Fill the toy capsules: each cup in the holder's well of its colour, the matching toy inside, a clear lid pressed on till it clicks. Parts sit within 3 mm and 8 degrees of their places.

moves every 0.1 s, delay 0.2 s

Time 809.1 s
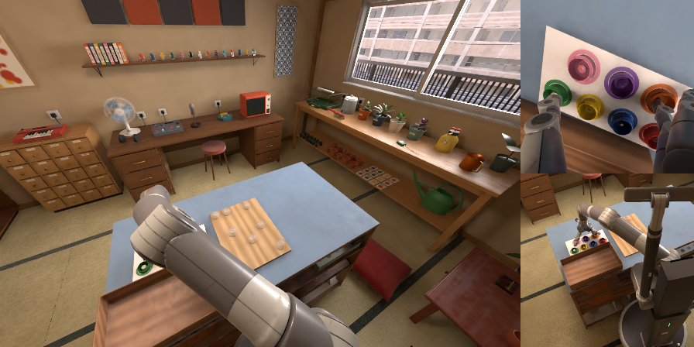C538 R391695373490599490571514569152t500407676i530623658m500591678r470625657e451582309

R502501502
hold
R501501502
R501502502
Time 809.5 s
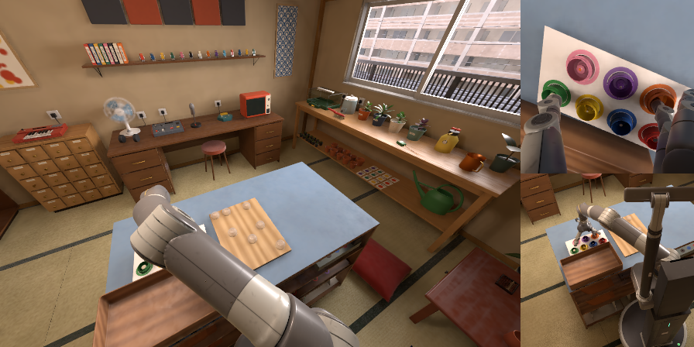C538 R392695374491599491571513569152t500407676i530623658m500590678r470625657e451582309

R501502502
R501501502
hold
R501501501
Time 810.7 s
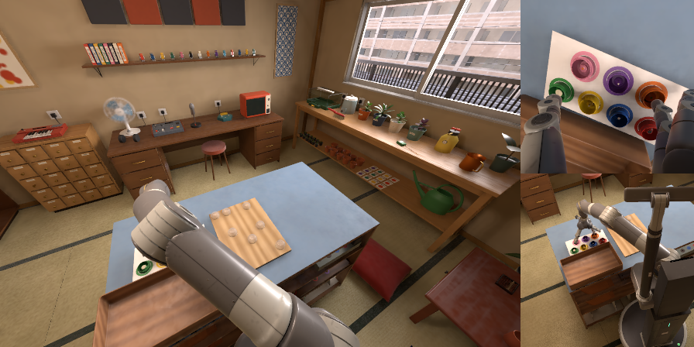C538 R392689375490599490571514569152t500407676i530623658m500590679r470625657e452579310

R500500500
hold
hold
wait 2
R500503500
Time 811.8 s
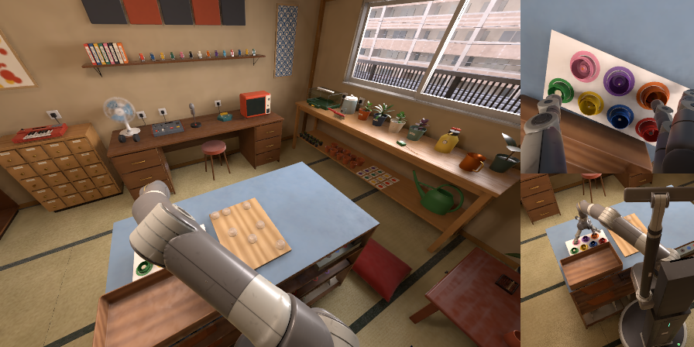C538 R392691374490599490571514569152t500407676i530623658m500590678r470625657e451581309

R501504500
R501502500
hold
R501501501m500501500
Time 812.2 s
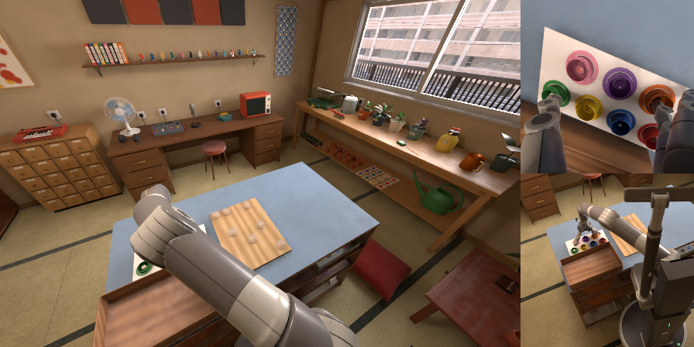C538 R392695374490599490571514569152t500407676i530623658m500590678r470625657e450582310

R501501502
hold
hold
Rm500499500
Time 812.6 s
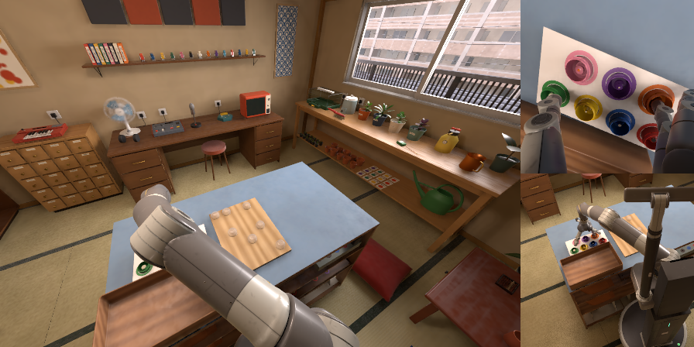C538 R392695374491599491571513569152t500407676i530623658m500591678r470625657e450583310

R501497501
R501493501
R500488500
R500485499
R500487500
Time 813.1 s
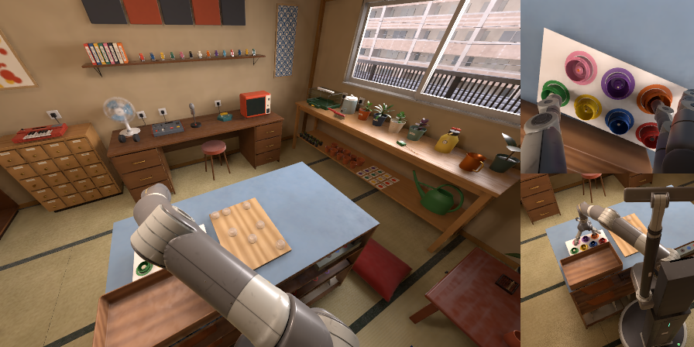C538 R392694375491599491571513569152t500407676i530623658m500590678r470625657e451582309

R500491501
hold
hold
hold
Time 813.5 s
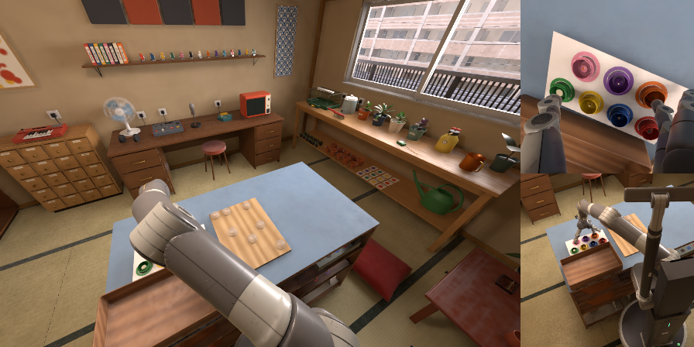C538 R392689375490599490571514569152t500407676i530623658m500590678r470625657e452579309

R500499500
hold
hold
hold
R501496500
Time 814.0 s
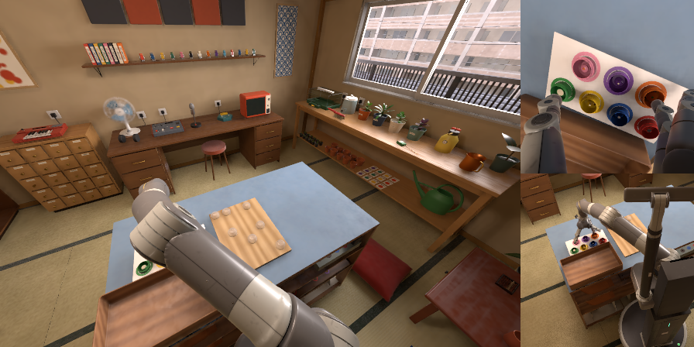C538 R392688375490599490571514569152t500407676i530623658m500590678r470625657e452579309

R502491501
R506485506501499500500
R512483514501497499500t500504500i500501499m500496500
R521488525501495498500t500512500m500488500
R528495533502494497500m500489500
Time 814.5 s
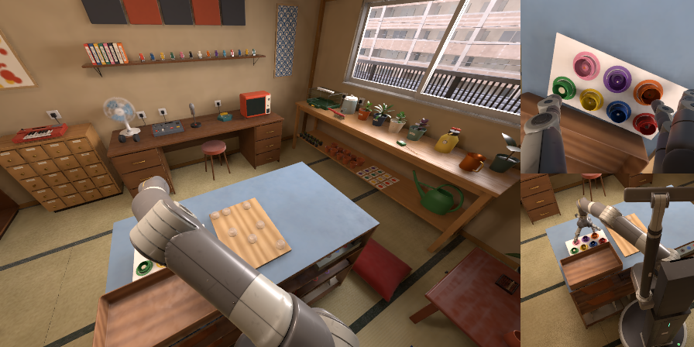C538 R393685376490599491570513570152t500407676i530623658m500590678r470625657e453577309

R531499537503494497500t500510499i500502498m500490499
R532500538503493497500t500508499m500490499
R533500539503493498500t500507500m500489500
R534500539504493498500t500506500m500488500
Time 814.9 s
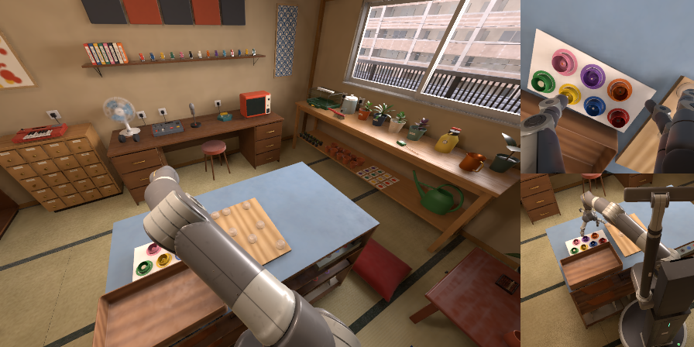C538 R404681389495600493565509576134t500420676i530622659m500577678r470625657e457577315

R534501539504493497500t500507499m500488500
R532503538504494497500t500507499m500488500
R532507537503495498500t500508499m500488500
R530511534502496499500t500508500m500488500
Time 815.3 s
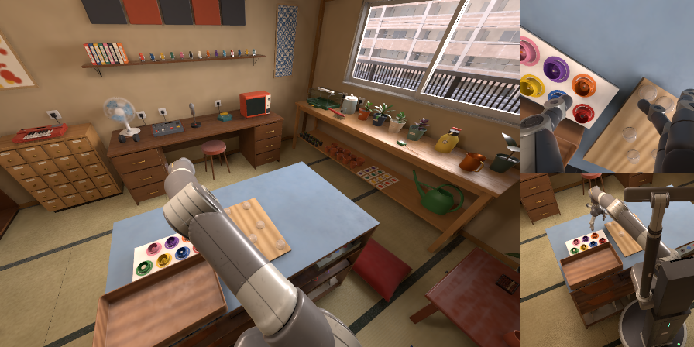C538 R419681406499600498556502583112t500427676i530622660m500563678r470625657e462580325

R524515527t500509500m500488500
R516516520t500509500m500488500
R509513511501500500500t500510500m500489500
R504509504t500510500m500495500
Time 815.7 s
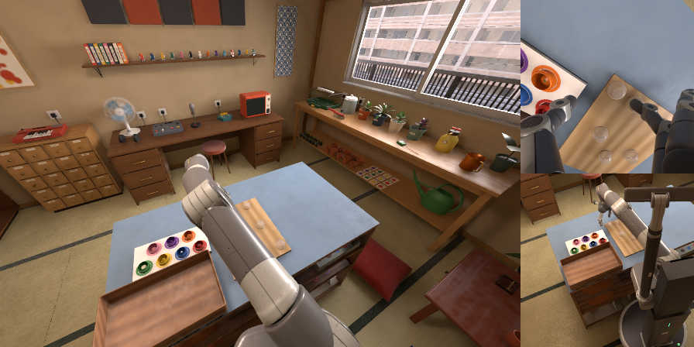C538 R431686421501600500551499586089t500436676i530622660m500549678r470625657e467586334

R501505501t500510500m500496500
Rt500512500
Rt500512500
Rt500501500m500497500
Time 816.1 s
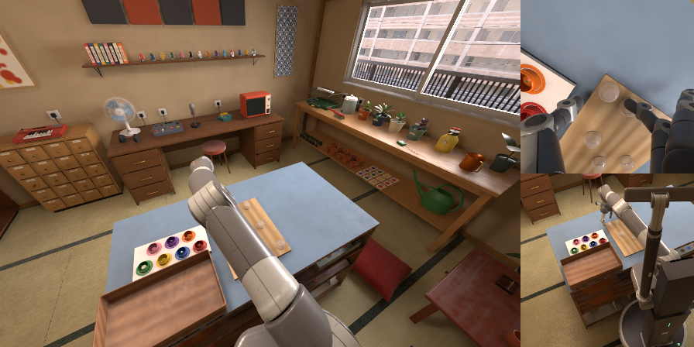C538 R434691424501600501551499586069t500447676i530622660m500540678r470625657e468589337

R500500500t500501500i500499500m500494499r500495504
Rt500501500i500503497m500499500r500501500
Rt500505499i500502498m500497499r500498502
Rt500505500i500506495m500503500r500503498
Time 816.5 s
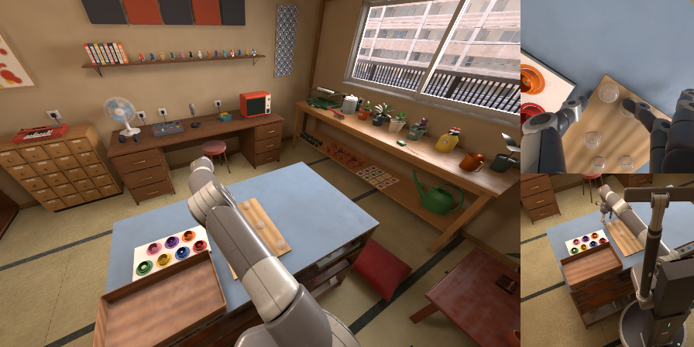C538 R434691424501600501551498586058t500454676i530621660m500536678r470624658e468589337

Rt500501500m500501500
Rt500503501m500503501
Rt500502500
R500500500
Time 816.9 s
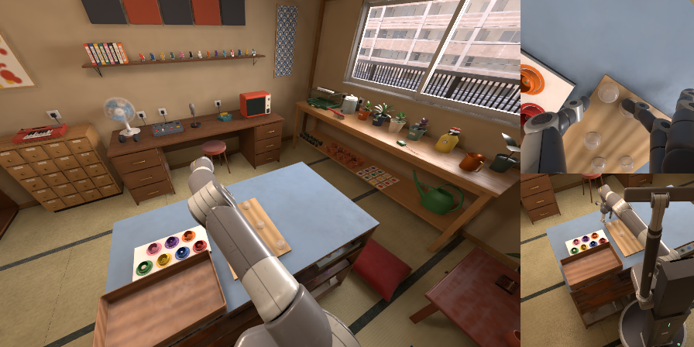C538 R434691424501600501551498586054t500458676i530622659m500536678r470625657e468589337

R500504500
R501510501
R501517502
R501523503
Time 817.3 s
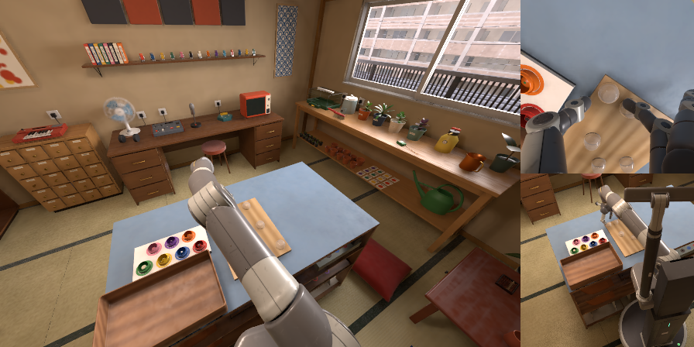C538 R434692424501600501551498586054t500460676i530624658m500538678r470625657e468589337

R501520502
R501513501
R501505500
hold
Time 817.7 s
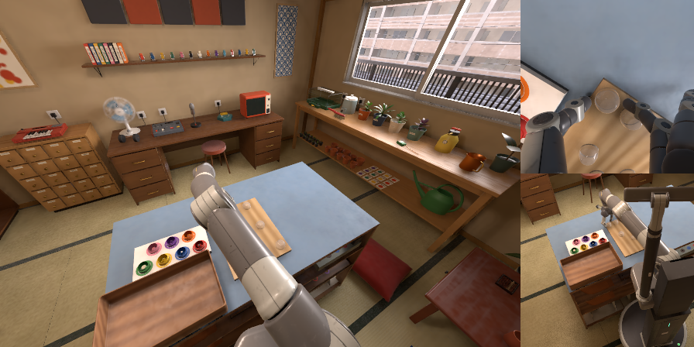C538 R434701425501600501551499586054t500460676i530624658m500538678r470625657e468595339

hold
Rt500503500m500496500
Rt500505500m500495500
Rm500494500
Rt500505500m500494500
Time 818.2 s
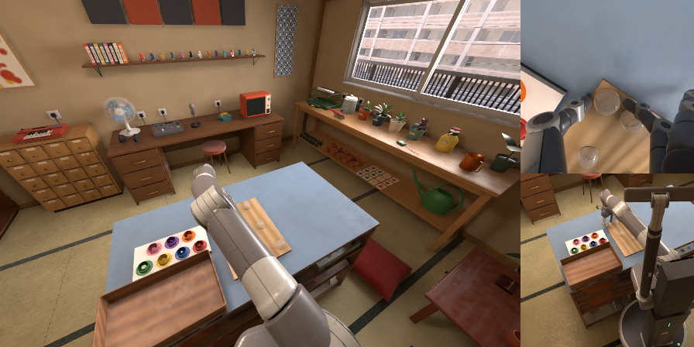C538 R434701425501600501551498586053t500460676i530624658m500537678r470625657e468595339

Rt500505500m500495500
Rt500505500m500494500
Rt500502500m500496499
R500500500t500504499i500498502m500492497r500497503
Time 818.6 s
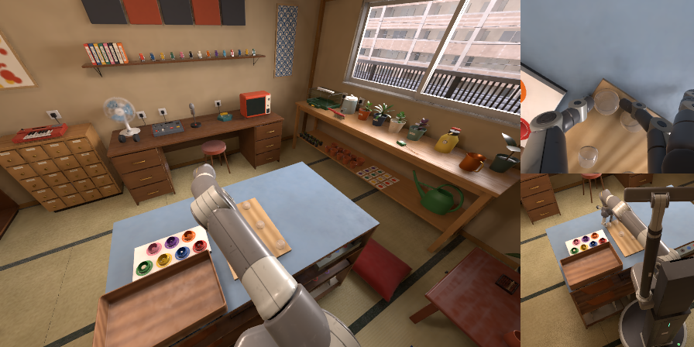C538 R434701425501600501551498586041t500466676i530624658m500531679r470625657e468595339

Ri500495504r500494505
Rt500506499i500494505m500491498r500493506
Ri500494504r500494505
Ri500494505r500494505
Ri500493505
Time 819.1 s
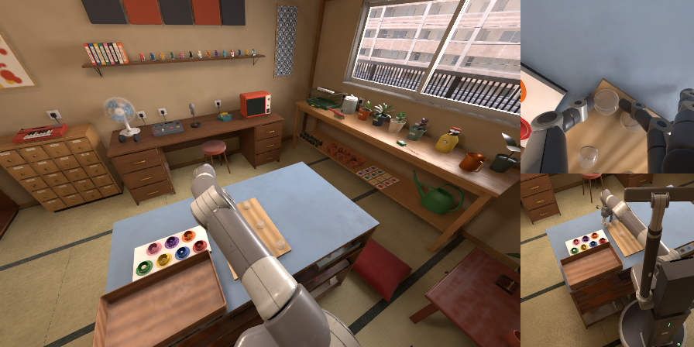C538 R434701425501600501551498586040t500466676i530620661m500529678r470620661e468595339

hold
R500496500i500498501r500499500e497499496
R500491500i500498501r500501499
R496483496i500497502r500501499
